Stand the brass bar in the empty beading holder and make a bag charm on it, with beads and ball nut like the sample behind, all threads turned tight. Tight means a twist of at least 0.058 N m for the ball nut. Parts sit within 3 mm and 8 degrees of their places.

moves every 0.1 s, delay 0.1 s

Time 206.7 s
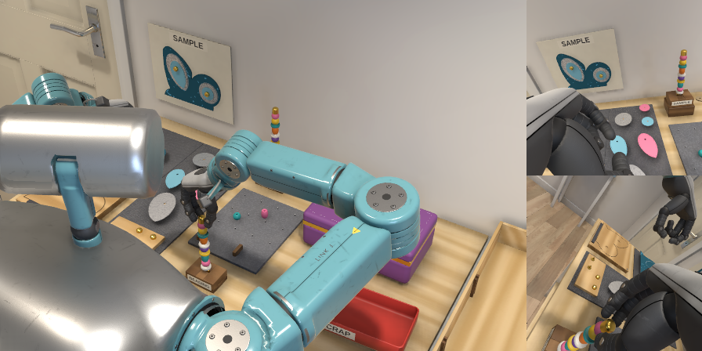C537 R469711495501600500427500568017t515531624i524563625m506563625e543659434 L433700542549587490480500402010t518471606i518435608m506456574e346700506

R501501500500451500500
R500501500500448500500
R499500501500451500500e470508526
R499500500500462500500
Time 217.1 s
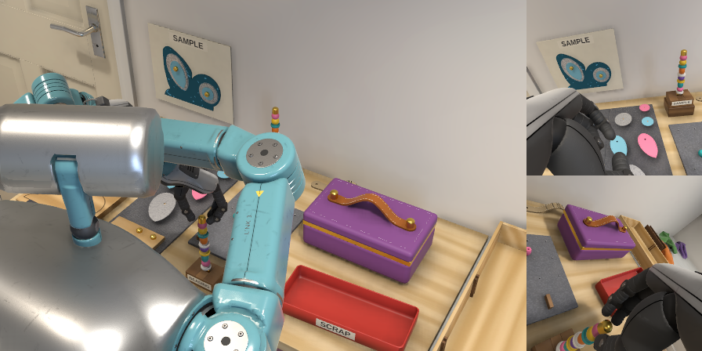C537 R468709495500600500600500496024t515528624i524567625m506566625e501653456 L433700542549587490480500402010t518471606i518435608m506456574e346700506

R509477498502493501500t500494500i500506500m500507500
R517481495505488502500t500492500i500508500m500508500
R522487494507485503500
R523493494507483503500e540486479
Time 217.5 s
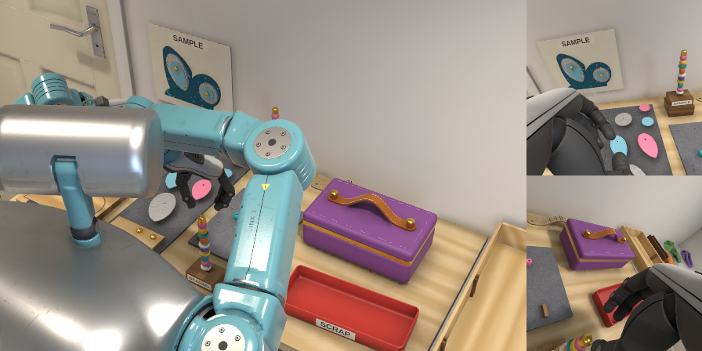C537 R472700494498600504600501506037t515521624i524573625m506573625e507645452 L433700542549587490480500402010t518471606i518435608m506456574e346700506

R524495494507483503500e537479473
R525496493507483503500e536481470
R525496493507483503500
R525496494507482503500
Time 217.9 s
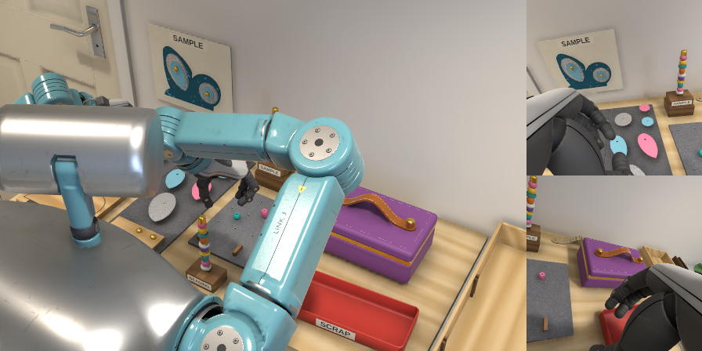C537 R482698492492599513595504531045t515517624i524577625m506577625e523638441 L433700542549587490480500402010t518471606i518435608m506456574e346700506

R525495494507482504500
R525495494507483504500
R525496494507483503500
R524497494507483503500
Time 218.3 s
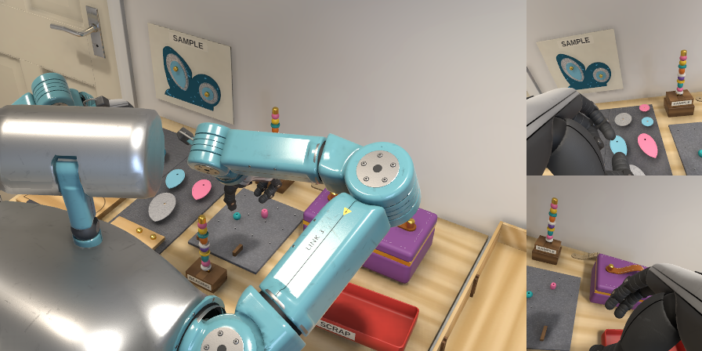C537 R492696490482596520583504555045t515517624i524577625m506577625e541640427 L433700542549587490480500402010t518471606i518435608m506456574e346700506

R522497495507484503500
R519497496506487502500
R511498497503493501500
hold
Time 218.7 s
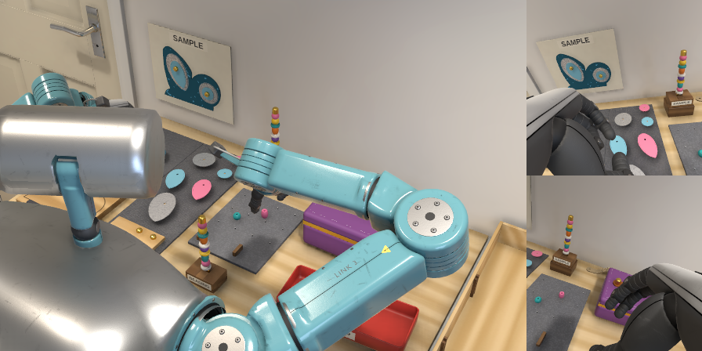C537 R501694488473593525568500573045t515517624i524577625m506577625e554648411 L433700542549587490480500402010t518471606i518435608m506456574e346700506

hold
R500500501500500500500
hold
hold
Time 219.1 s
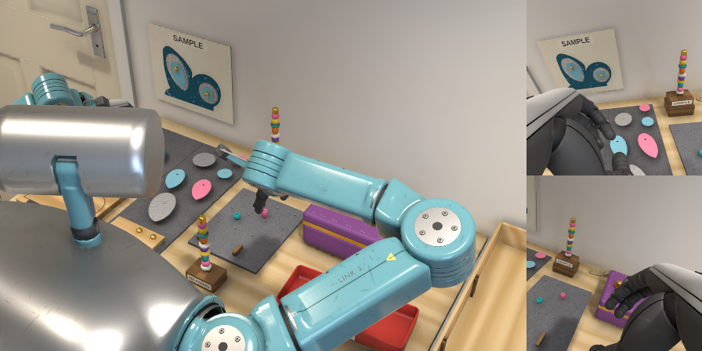C537 R502694487473593525567500575045t515517624i524577625m506577625e555649409 L433700542549587490480500402010t518471606i518435608m506456574e346700506

hold
hold
hold
hold
